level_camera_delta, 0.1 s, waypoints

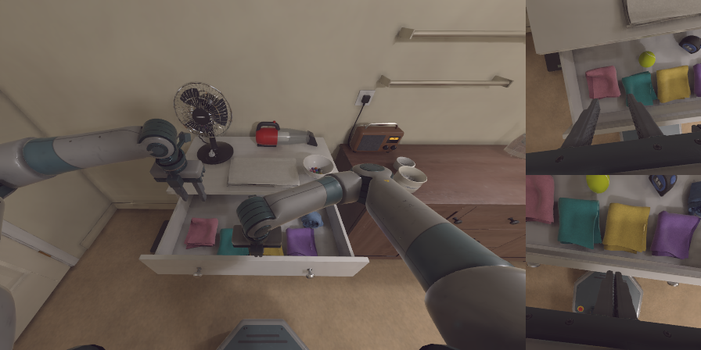R -14 593 239, 1 100 10, 100 0 -1, 4. L -235 475 381, 0 99 14, 100 0 -1, 52. Base. Head 0 44. Camera 786, 0 70 72, 100 0 0

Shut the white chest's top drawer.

R474526453511500501503 L500500500 B500500500 E501501
